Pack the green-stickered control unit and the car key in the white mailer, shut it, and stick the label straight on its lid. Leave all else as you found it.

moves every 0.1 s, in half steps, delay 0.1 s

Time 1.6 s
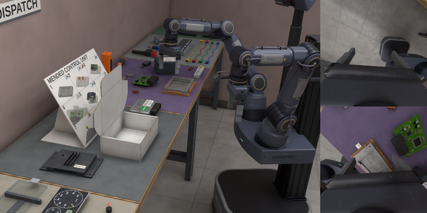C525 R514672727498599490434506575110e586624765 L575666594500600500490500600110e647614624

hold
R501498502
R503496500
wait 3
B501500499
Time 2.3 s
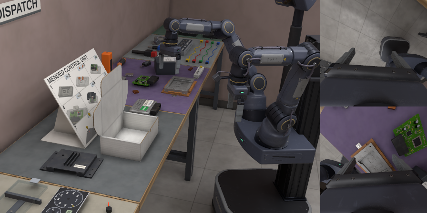C525 R515671727498599490434506575110e587624765 L575666594500600500490500600110e647614624

B509499490
R501500502 B522497475
B536494460
B548492447
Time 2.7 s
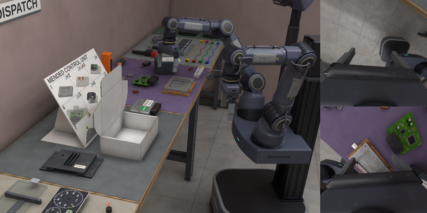C525 R510671733497599490438506578110e584624767 L565666598500600500495500600110e641614625

B555490438
B560489432
B559488433
B554490439
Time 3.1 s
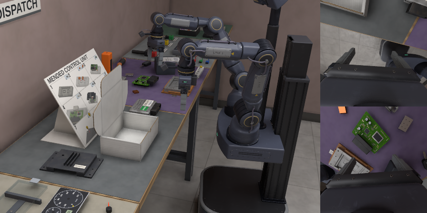C525 R494672762495599491453506588110e574624781 L522666619500600500514500599110e604614630

B547491446
B535494460
B521497476
hold
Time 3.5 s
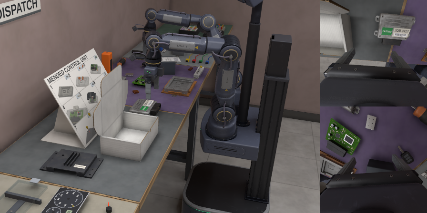C525 R485672786494599491466506594110e567624794 L494666640500600500527500596110e574614641

hold
hold
hold
hold
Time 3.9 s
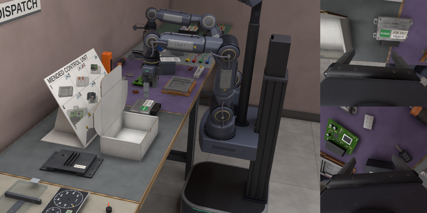C525 R486671787494599491467506594110e567624796 L493666641500600500528500596110e571614642

hold
hold
R507498515498494501460 L506502511500500500496
R510500533500484503460 L509508526
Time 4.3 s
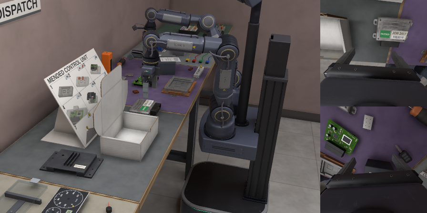C525 R485671787494599491467506594110e566624796 L493666641500600500528500596110e571614642

R513500560499472506460 L516514548
R517500578496462508500 L523518563
R517502595496456511500 L526522571500498500500
R513504603499454511460 L525522569
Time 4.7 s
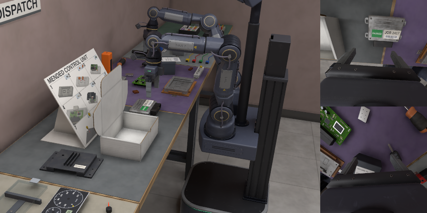C525 R488672800492599488446506584092e570625800 L496670652500600500528500596106e573614642

R507506598499454511470 L518516554
R502506592499458511500 L512510536
R499504568499468508500 L507504515
R500504546501478504500 L504502505
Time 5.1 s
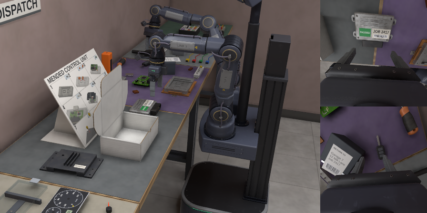C525 R489673820488598483423502563054e571629808 L499673662500600500527500596106e575614642

R500502520501488502500
hold
hold
hold
L502498499
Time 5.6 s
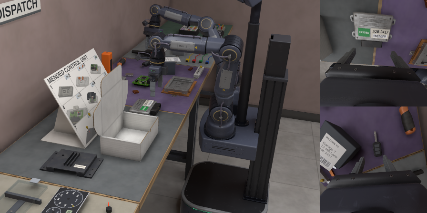C525 R489674825489598483418500557054e569631811 L500673662500600500527500596106e575614642

hold
L503498498
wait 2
L503498500
hold
R500500500 L502500499
R494510502500496500500 L500512497
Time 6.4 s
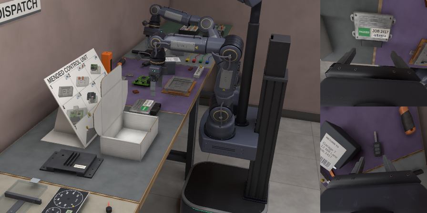C525 R489674825489598483418500557054e569631811 L500673662501600500527500596106e575614642

R487526503500494500500 L502530496
R480548500500492500500 L504552492
R480564497501492502500 L506566491
R484568492501494502500 L504568492
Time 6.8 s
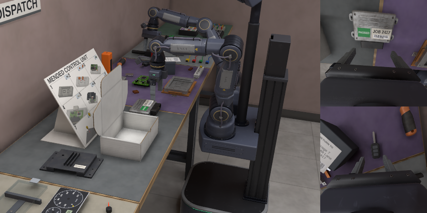C525 R486679825489598482416501554054e566633812 L500679661501600500527500596106e575614642

R490562490 L504562495500498503500
R496548491 L500548497
R500536493 L502534499500500500500
R501524494 L502522499
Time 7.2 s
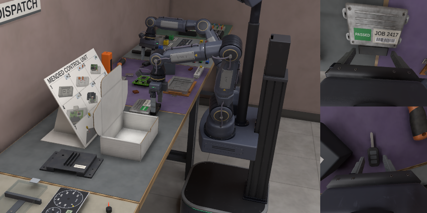C525 R483692823489598483415500552054e565635813 L500692660500600500526500597106e574614642

R500514497 L502514499
hold
R502500499
hold
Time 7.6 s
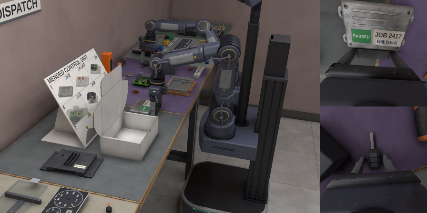C525 R483696823489598483415500552054e565635814 L500696660500600500526500596106e573614642

hold
R502498499500500500460 L501500502500500500460
R502498499500500500460 L501500502500500500460
R502498499500500500460 L502500499500500500460
L502498499
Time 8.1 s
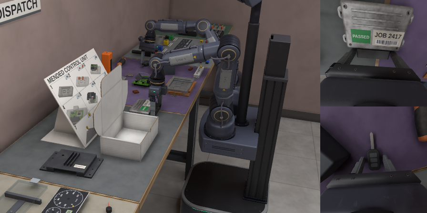C525 R483696823489598483415500552054e565635814 L500696660500600500526500596106e573614642

L502498499501500502460
L503498500501500502460
L503498500500500500490
R502498499498500501461 L503498500500500500490
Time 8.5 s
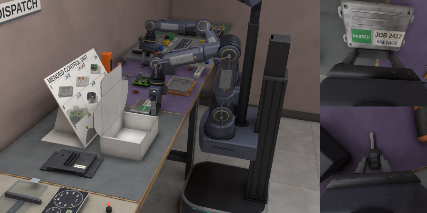C525 R483696823489598483415500552035e565635814 L500696660500600500526500596090e573614642

L500498500501500502490
hold
R501498502 L500496500
R501488502 L500482500
R503472500 L501464502
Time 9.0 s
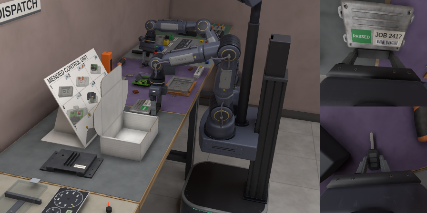C525 R483696823489598482415500552035e566636814 L500696660500600500526500596090e573614642

R502450499 L503434508
R502432499 L506412518501500504500
R502426499 L510404536502500509500
R503428500 L514408552503500513500
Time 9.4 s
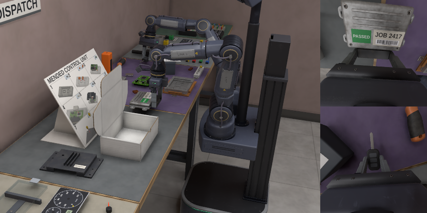C525 R483687823489598482415500552035e565635812 L501684661500600500526500596090e576614642

R503444500 L517414565505502516500
R502462499 L519420574506502518500
R502482499 L519422578506502518500
L518422577506500518500
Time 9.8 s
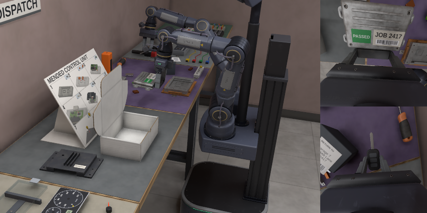C525 R483675823489598482415500552035e563635810 L504666675489599503527500596090e581615640

L518422577507500520500
L519424578506502521500
L520426575505502519500
L518432567505502516500
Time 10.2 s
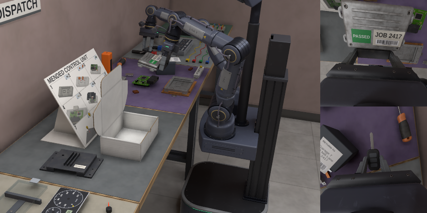C525 R483675823489598482415500552035e562635810 L508651691476597507527500596090e579615639

L513446550505502514500
L510464533504500509500
L505480516
hold
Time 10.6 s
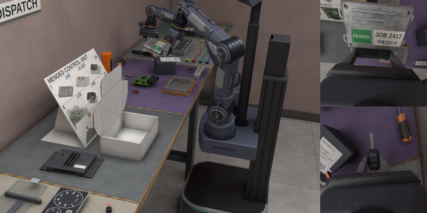C525 R483675823489598482415500552035e562635810 L511640702468594509528500596090e574615640

hold
hold
hold
L502498499500500503500
B499503500
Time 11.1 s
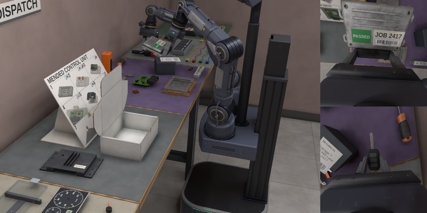C525 R483675823489598482415500552035e562635810 L511639703468594510528500596090e573615640

B498509500
B497517500
L502496496502500503500 B496524501
B494531501
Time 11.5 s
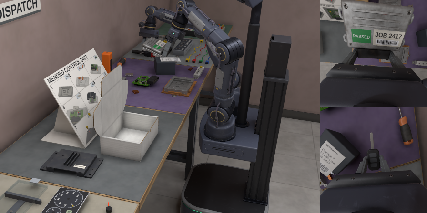C525 R483675818489598482415500552035e562635806 L510639698468594509528500596090e573615637

B493537501
B492543501
B491548501
B489552501
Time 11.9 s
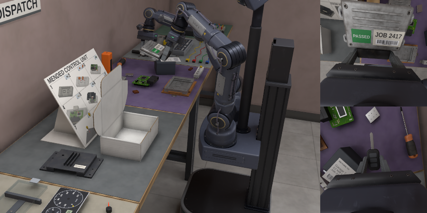C525 R481675801489598482414500552035e560635791 L509639681467594510528500596090e572615621

B488558501
B488561502
B488567502
B487569502
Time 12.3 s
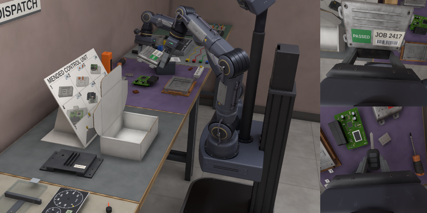C525 R478675775489598482414500551035e558635766 L507639656467594509527500596090e570615597

B486572501
B486572501
B486572502
B486572502
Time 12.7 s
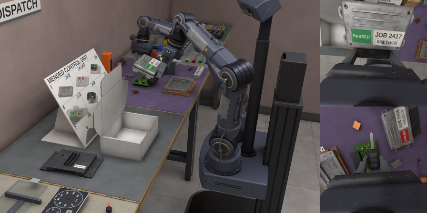C525 R475674744489598482414500551035e555635736 L504639624467594509527500596090e568615566

B486573502
B486572502
B486571502
B487567501
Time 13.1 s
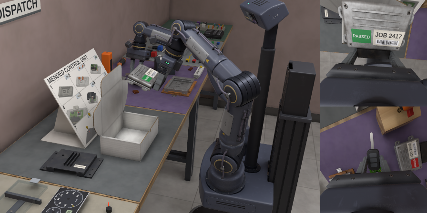C525 R472675712489598482414500550035e552635704 L502639593467594509526500597090e566615535

B488564501
B488560501
B489556502
B490550502
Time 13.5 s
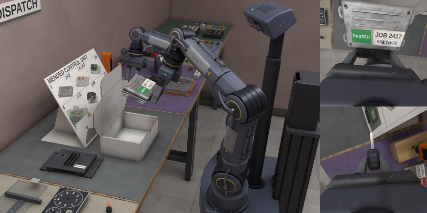C525 R470674684489598482414500550035e549635676 L500639565467594509526500597090e564615507

B491545501
B492540500
B494533501
B495526501
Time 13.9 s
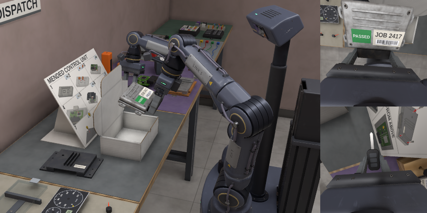C525 R468674665489598482413500550035e548635656 L498639546467594509526500597090e563615487

B496520501
B498513500
B499506500
hold
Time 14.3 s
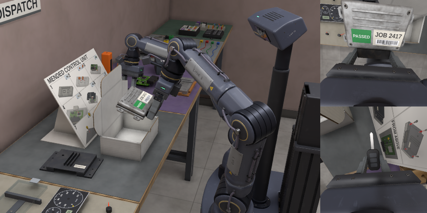C525 R467674657489598482413500550035e547635647 L498639538467594509525500597090e563615478

hold
hold
hold
hold
R502490499e497494500 L502488499e498492501
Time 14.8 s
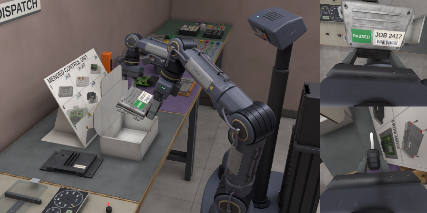C525 R467675657489598482413500550035e547635647 L498639538467594509525500597090e563615477

R502476499e497478500 L502474499e498476501
R502458499e497464500 L503456500e498462501
R503448500e496458498 L504448499e496456501
R503446500e496458498 L503444498e494456502
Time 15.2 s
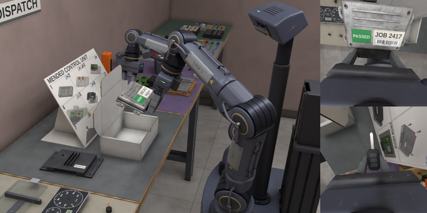C525 R467668657489598482413500550035e547630646 L498633538467594509525500597090e562611477

R502450499e496460498 L502448499e497456502
R502462499e498460501 L502460499e501458502
R502478499e502466503 L502476499e506466501
Le504484499
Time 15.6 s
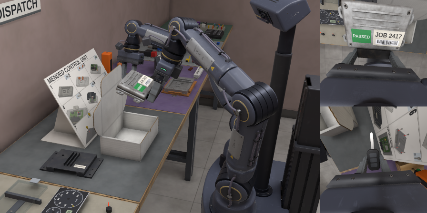C525 R467659657489598482413500550035e546622646 L498624538467594509525500597090e562602477

hold
hold
hold
L500508510500500500500
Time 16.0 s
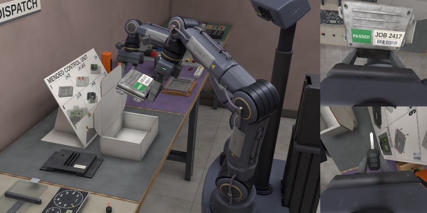C525 R467659657489598482413500550035e547619647 L498624538467594509525500597090e562600477

L497522525499500496500
L491542544497502492500
L488558560497502490500
L486572571497502487500
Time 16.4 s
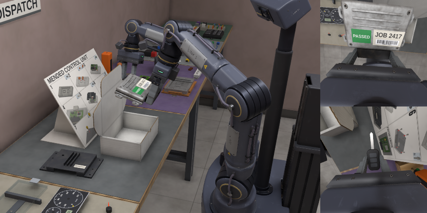C525 R467659657489598482413500550035e547619647 L496631545472596507526500597090e557599479

L484574575497500487500
L485574577496502485500
L484574575496502485500
L484574575496502485500
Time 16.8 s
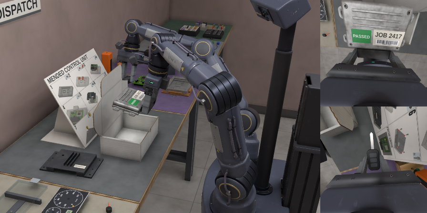C525 R467659657489598482413500550035e547619646 L493647561483599504527500596090e541600489

L484576575497500487500e416526564
L486574571499500488500e422530562
L485576567497502487500e431532565
L488578557498502491500
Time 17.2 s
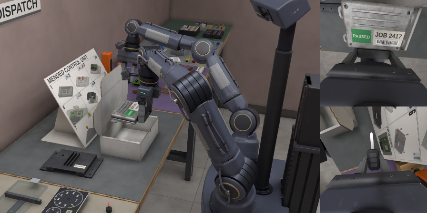C525 R467659657489598482413500550035e547619647 L489664577495600501527500596090e524605502

L492576539500500493500
L497564520
L499556506
L500552500
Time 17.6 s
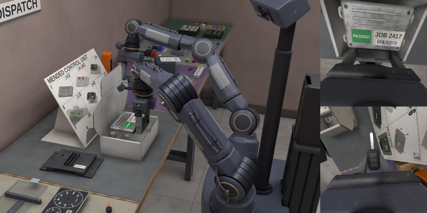C525 R467659658489598482413500550035e547619647 L488680585500600500528500596090e515610511

L500546497
L500544497
L502540499
L502530499
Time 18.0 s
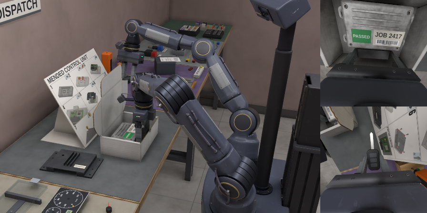C525 R467659657489598482413500550035e547619647 L488691585500600500528500596090e513612512

L502518499
L500506497
hold
hold
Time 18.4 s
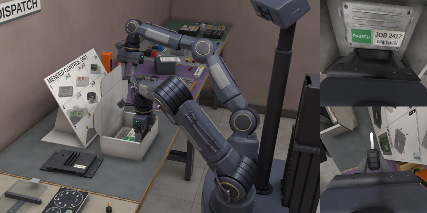C525 R467659658489598482413500550035e547619647 L488695585500600500528500596090e512613513

hold
L502498499500500500512
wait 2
L502498499
hold
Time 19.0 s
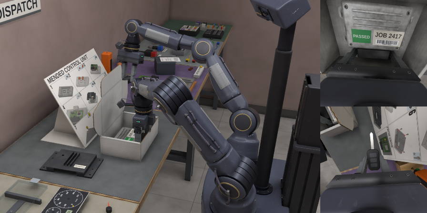C525 R467659657489598482413500550035e547619647 L488695585500600500528500596102e511613513

hold
R509492496 L502490499
R520484493 L502474499
R539470485500498503500 L500450497e506494491
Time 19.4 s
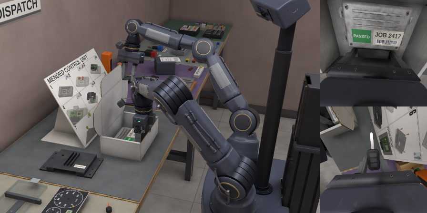C525 R468659657489598482413500550035e548619647 L488694585500600500528500596102e512613513

R560456477501496504500 L497422492e512490486
R571452461501494504500 L490410480
R572456443501494502500 L479412463
R560472427501494502500 L463432442
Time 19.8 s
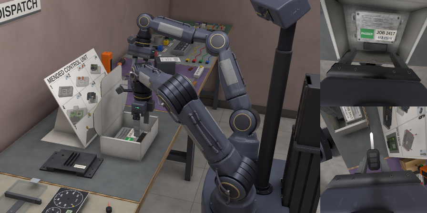C525 R480650651487597482412497547035e561610645 L486678582500600500528500596102e515610510

R544492409500492500500 L449450423
R523512402500492500500 L446466416502508499500
R502526400500490497500 L448474422507518500500
R490538402500490497500 L452478434513532500500
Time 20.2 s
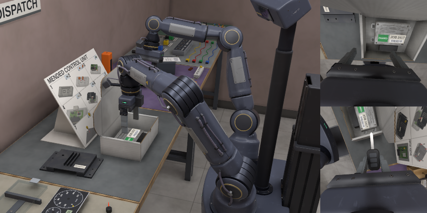C525 R488650632488598482409497542035e572604641 L476668567501600502531498595102e518608502

R483544402499490498500 L457480447520546500500
R480546405499490498500 L464480460523556500500
R478546406499490498500 L467480467527562502500e487520457
R477548404499492498500 L467478470529564505500
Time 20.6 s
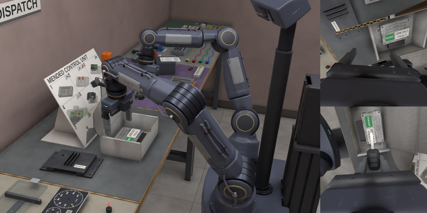C525 R483660612491598481406499535035e567604638 L467664557504599516562485577102e519609492

R476546405499492498500 L465478471529564508500
R478548411500492500500 L465476477531562511500
R480554425500492500500 L463476481531560514500
R486560445 L461472485532560519500
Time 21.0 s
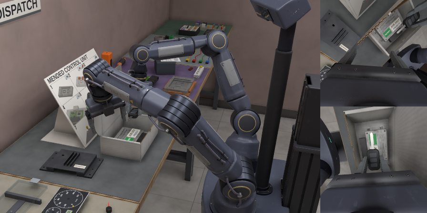C525 R478671593494598480404500530035e556607634 L459659551510593535590477538102e515614484

R490562467 L459470489533560520500
R496554488 L462470494534554522500
R500550497500498500500 L462470496534552524500
R503538500 L469474499527542522500
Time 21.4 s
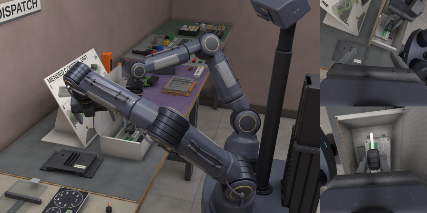C525 R476683586494598480404500528035e549610632 L450653548514584552599488492102e508622480

R503526500500500500500 L478482501519530515500
R503514500 L490488503512518509500
hold
hold
